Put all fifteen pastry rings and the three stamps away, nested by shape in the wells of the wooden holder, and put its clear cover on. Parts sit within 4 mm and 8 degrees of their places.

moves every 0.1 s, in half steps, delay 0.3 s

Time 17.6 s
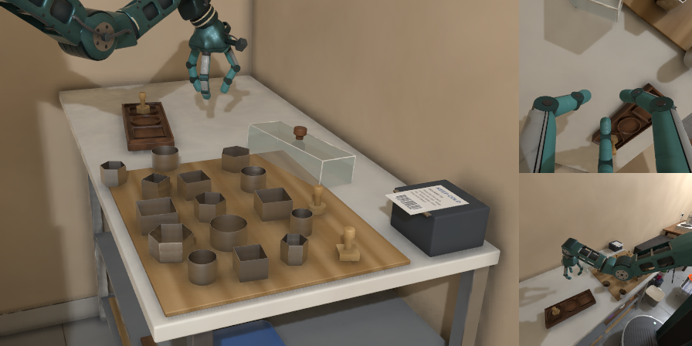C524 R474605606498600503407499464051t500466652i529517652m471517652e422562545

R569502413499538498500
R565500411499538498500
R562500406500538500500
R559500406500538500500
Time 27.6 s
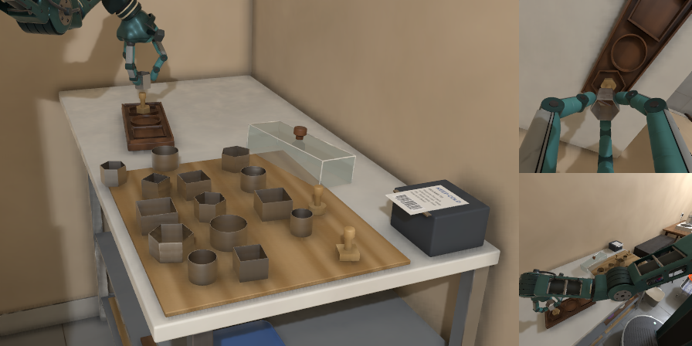C524 R427606635503600507404505474035t500474652i522513652m478513653e397554561

R499516498497500499500i496496498m505496498
R497530499i496496498m505496498
R497538499498500501500i496496498m505496498
R498540501i496496498m505496498
R500538500i496496498m505496498
R500538500i496496498m505496498
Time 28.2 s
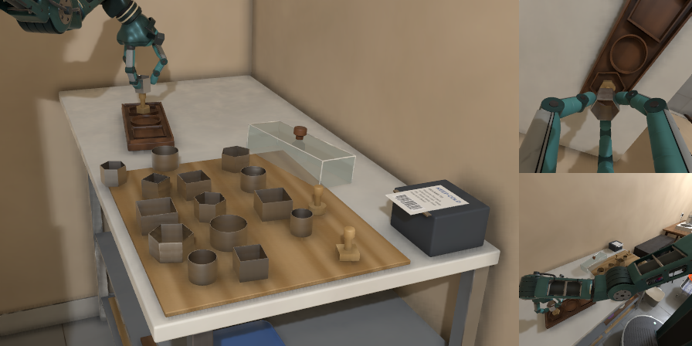C524 R427609635503600506404504474035t500474652i522513652m478513653e397554562

R500536500i496496498m505496498
R500532500i496496498m505496498
R500520500i496496498m504496498
R500510500i496496498m504496498
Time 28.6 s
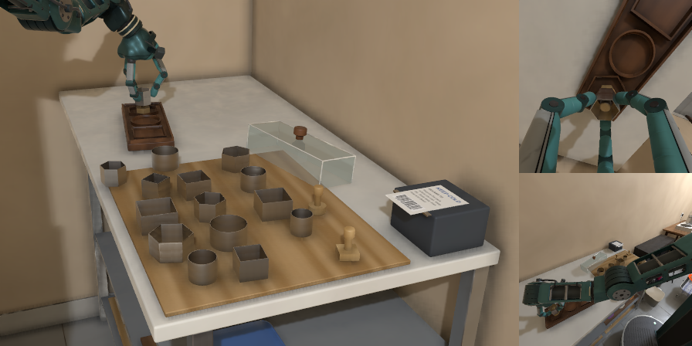C524 R427618635502600505404504474035t500474652i522513652m478513653e397553562

Ri496496498m505496498
Ri496496498m504496498
Ri496496498m504496498
Ri496496498m504496498
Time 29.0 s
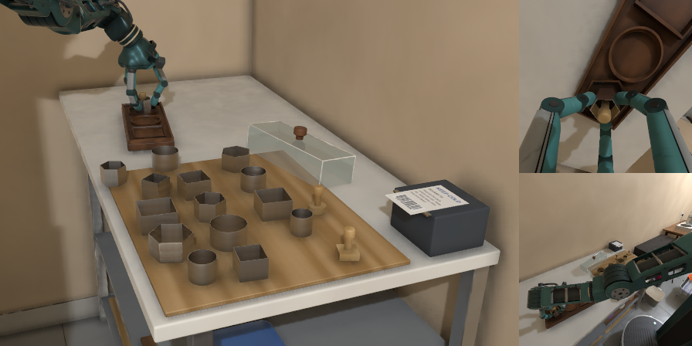C524 R427622635503600505404504474034t500474652i522513652m478512652e397551563

Rt500503499i497497499m503497499
R500502500t500501500i499499500m501499500
Rt500499500i501500500m499500500
Rt500498500i501501500m499501500
R500498500t500498500i502501500m498501500
R500476500t500497500i502501500m498501500
